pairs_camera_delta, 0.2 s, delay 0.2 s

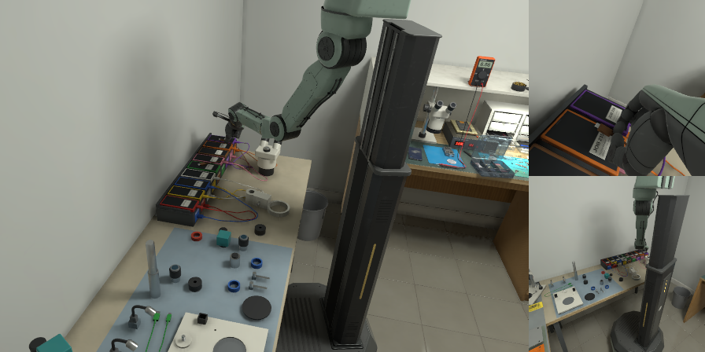R -185 -171 1987, -32 79 53, 19 -49 85, 0, tips 22 47 129, 25 64 132, 8 54 76, -13 51 68. Base. Camera 1745, 6 -85 -52

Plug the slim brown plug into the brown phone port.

position x=-14 y=+17 z=+13 rotation rx=+0.3 ry=+0.0 rz=+0.1 grip=+1 thumb thumb_x=+2 thumb_y=+10 thumb_z=-5 index index_x=+2 index_y=-9 index_z=-5 middle middle_x=+0 middle_y=+0 middle_z=+0 ring ring_x=+0 ring_y=+0 ring_z=+1 | base forward=+0 left=+0 turn_left=+0.0
